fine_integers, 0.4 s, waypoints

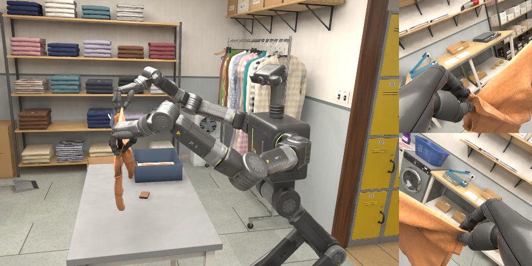R 677 -137 429, 28 27 -92, 91 24 35, 0, tips 16 41 125, 22 53 127, 8 51 126, -12 47 122, -28 49 109. L 679 239 377, 21 -43 -88, -90 28 -35, 0, tips 14 -37 124, 22 -51 126, 4 -52 127, -12 -47 122, -27 -49 110. Base. Camera 683 1308 713, -23 -94 -26, -97 23 4
67748,-13705,42895,18010,24224,6091,0,1599,4058,12515,2212,5324,12654,808,5112,12596,-1245,4747,12205,-2784,4883,10912,67853,23918,37653,16910,-24504,7487,0,1430,-3671,12431,2194,-5097,12589,355,-5169,12725,-1239,-4702,12200,-2708,-4865,10967,0,0,0

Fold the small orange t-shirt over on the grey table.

65759,-13544,42827,18175,24279,6203,0,2176,8628,9597,1764,2390,11138,466,3789,11828,-1245,4740,12206,-2774,4879,10912,65856,24140,37364,16917,-24530,7436,0,2148,-8115,9785,1796,-2482,11223,543,-3468,11722,-1234,-4764,12190,-2748,-4954,10965,18,-71,-6
